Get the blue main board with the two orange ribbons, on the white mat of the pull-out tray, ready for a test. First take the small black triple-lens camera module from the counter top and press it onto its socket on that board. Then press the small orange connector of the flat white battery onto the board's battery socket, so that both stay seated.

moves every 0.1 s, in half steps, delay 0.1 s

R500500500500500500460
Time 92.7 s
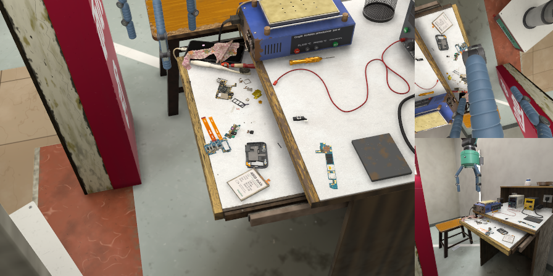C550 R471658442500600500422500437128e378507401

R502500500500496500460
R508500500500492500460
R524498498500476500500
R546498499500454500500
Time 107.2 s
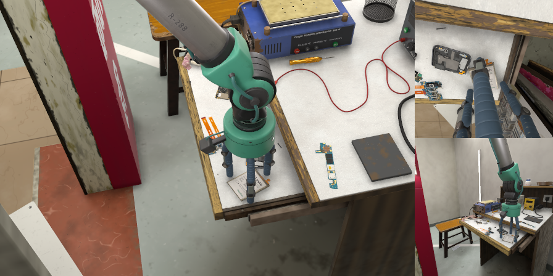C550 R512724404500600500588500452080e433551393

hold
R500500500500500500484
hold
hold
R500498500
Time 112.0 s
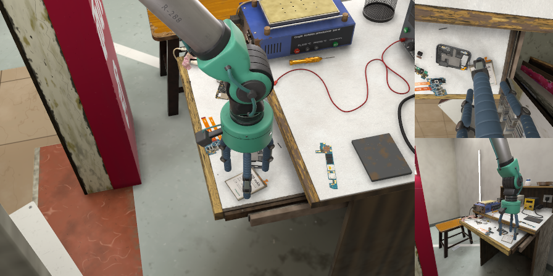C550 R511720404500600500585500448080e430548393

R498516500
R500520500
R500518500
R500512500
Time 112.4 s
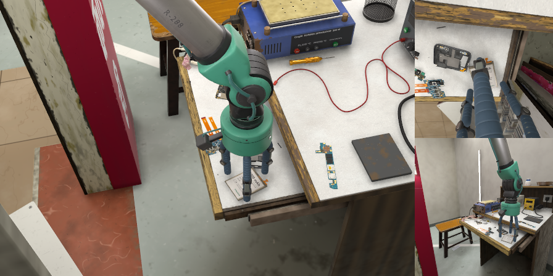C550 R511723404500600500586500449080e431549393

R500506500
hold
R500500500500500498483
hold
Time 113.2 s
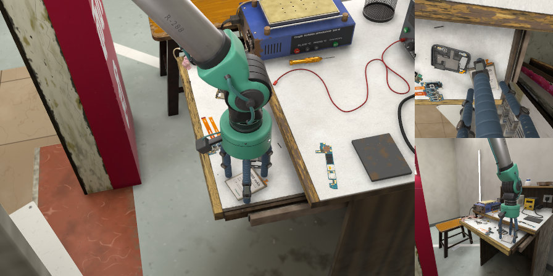C550 R511725404500600500586500449070e432550393

hold
hold
R500492500
R500484500
R500470502
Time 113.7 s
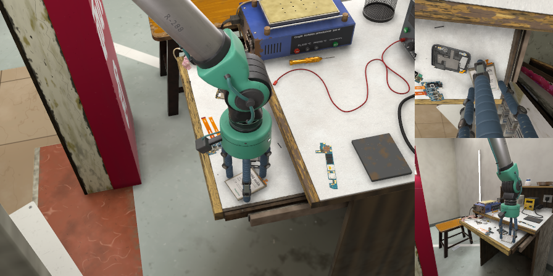C550 R511723404501600500586500449070e431549393

R498464504500504502500
R494470512500516502500
R486484524500530500500
R477494544498550500500
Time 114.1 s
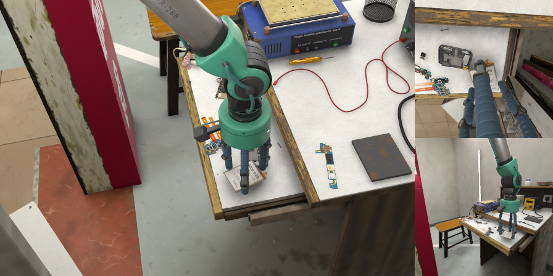C550 R510718405500600500582500442070e429546393

R469496560498570500500
R463500570500582500500
R459500573500588500500
R459498575500590498500
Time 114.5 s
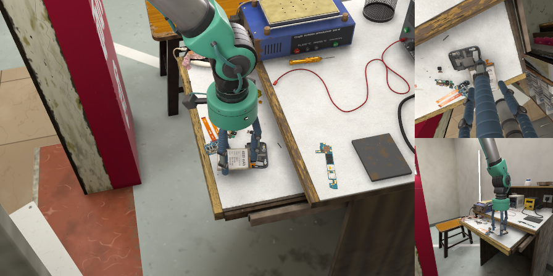C550 R503718418500600499544499410070e426544400

R461500576500592498500
R459502575502592498500
R459504573502590500500
R463508568502582500500
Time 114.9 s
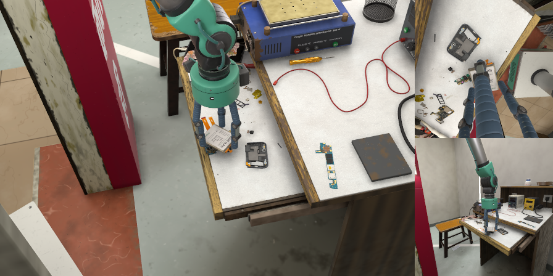C550 R494718435501600498472498404070e420543411

R467510558502572498500
R477514540502550498500
R486512524500530500500
R496510512500514500500
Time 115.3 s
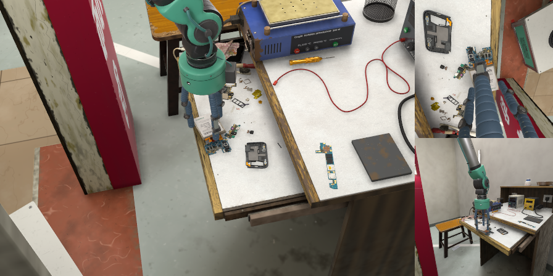C550 R489721444501600498439499420070e419543416

R500508504
R500504500
hold
R500500500
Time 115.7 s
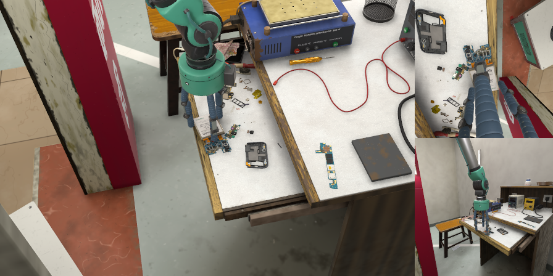C550 R489722445501600498436499423070e419545417

hold
hold
hold
hold
hold
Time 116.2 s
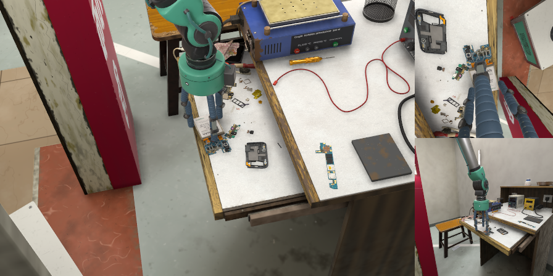C550 R489722445501600498436499423070e419545417

R498502500
R498504500
R500506500
R500504500
R500504500
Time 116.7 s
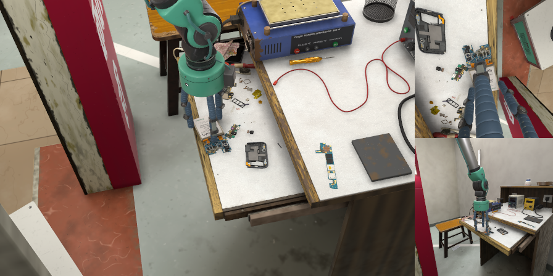C550 R489723445501600498436499423070e420545417

hold
hold
hold
hold
hold
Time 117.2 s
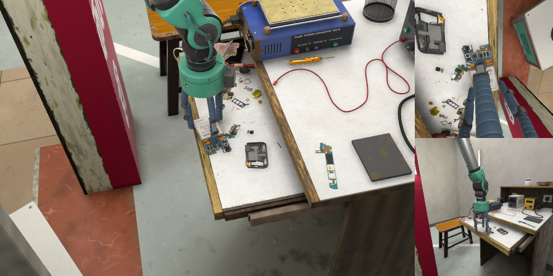C550 R489724445501600498436499423070e420546418

R500500500500500500510
R500500500500500500508
hold
hold
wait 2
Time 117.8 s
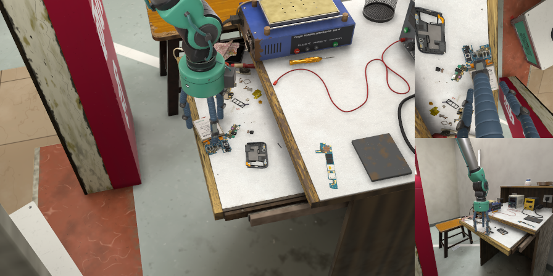C550 R489724445501600498436499423078e420546418

R500498500
R500496500
R500494500502500500500
R498494500504500502500
R498496500
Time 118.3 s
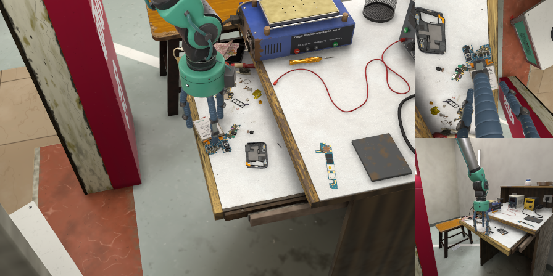C550 R489723445501600498436499423078e420545417

hold
hold
R500498498500496500460
R502498494500488500460
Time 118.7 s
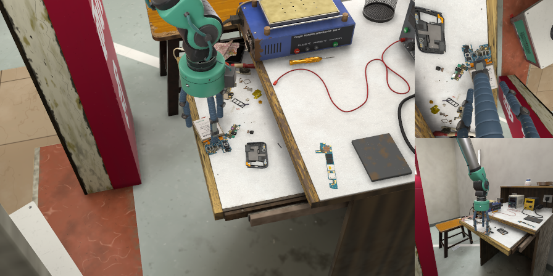C550 R489723445500600500437500423078e420545417

R502496486498472500460
R502498478496456500500
R502498470496438500500
R504500462494424500460
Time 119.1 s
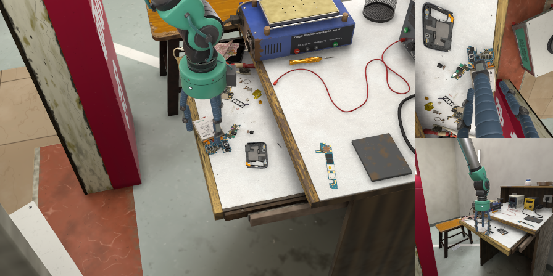C550 R489722443500600499452499412068e420545416

R505498458494420500463
R503498460492420500500
R502500466492430502500
R504500474494444502500
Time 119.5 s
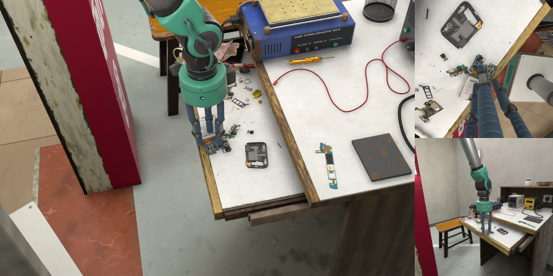C550 R490722435502600495505495400038e420544413

R504502482496464502500
R500500490498482500500
R500502498498492500500
R500502500
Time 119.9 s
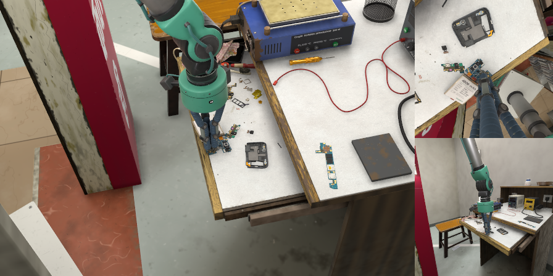C550 R490723431503600493534492406005e420544411

R500504500
R500504500
R500506500
R500506500
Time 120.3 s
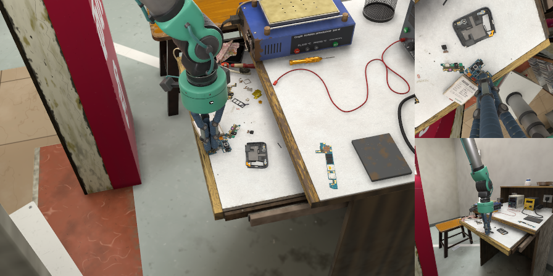C550 R490724431503600492535492407005e421544412

R498508498
R498510498
R496514498
R496518498
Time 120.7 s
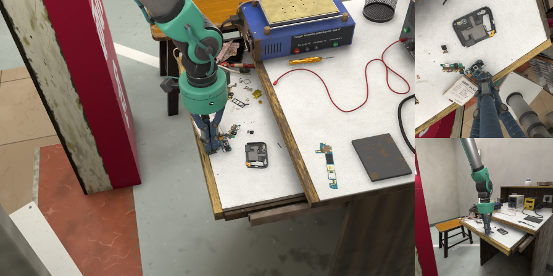C550 R490724431503600493535492407004e421544412

R494520498
R494524496
R494528496
R494530496
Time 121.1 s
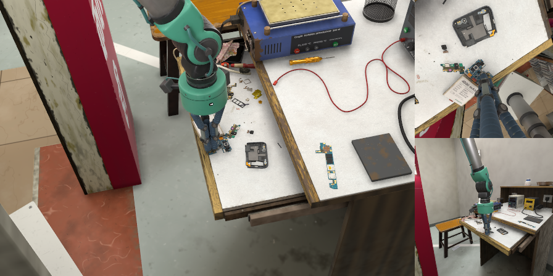C550 R490724431503600493535493407003e421545412

R494532496
hold
hold
R494522496
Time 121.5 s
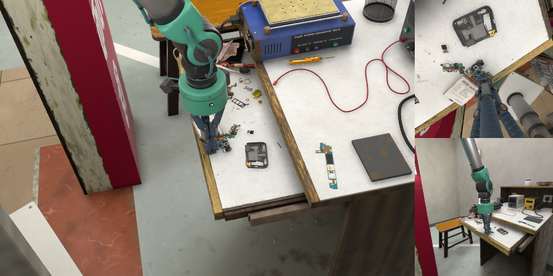C550 R490725431503600494535493407003e421545412

R496514496
R498504498
R500496498
R500486500
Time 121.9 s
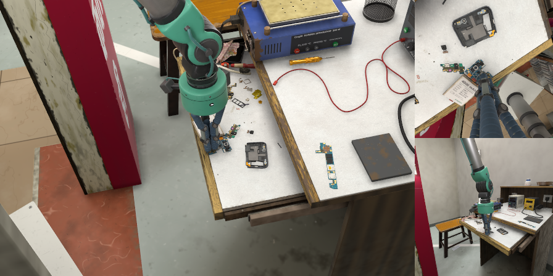C550 R490724431503600493535493407005e421545412

R500474500500500500540
R500452500500500500540
R500434500500500500540
R498424500504500502540
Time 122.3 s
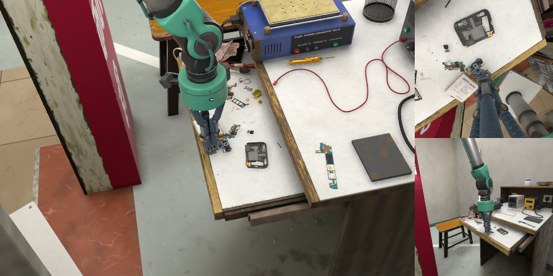C550 R490719430503600493535492407005e419541411

R498426500506500502540
R500438500508500504540
R500452502508500504540
R500476500506500504540
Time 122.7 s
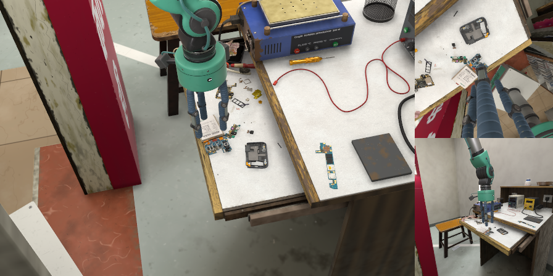C550 R490703431502600497535497406073e411531406

R500492500504502502540
R500500502502500502529
hold
R500498500500500500500
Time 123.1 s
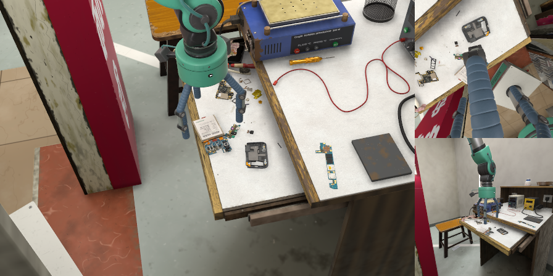C550 R490701431500600500535500406128e411531405

R498500500
hold
hold
hold
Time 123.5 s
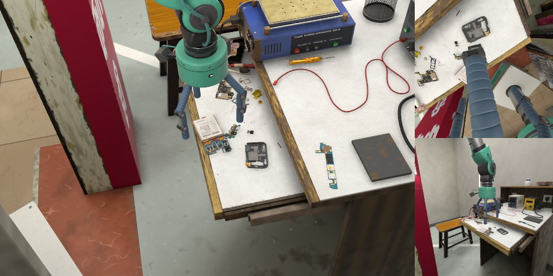C550 R490701431500600500535500406128e411531405

hold
hold
hold
hold
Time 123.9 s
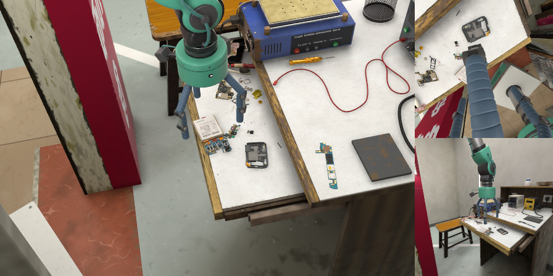C550 R490701431500600500535500406128e411531405

hold
hold
hold
hold
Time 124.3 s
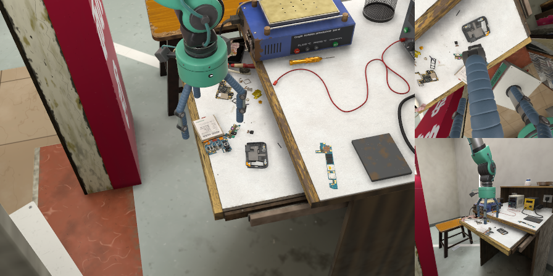C550 R490701431500600500535500406128e411531405

done
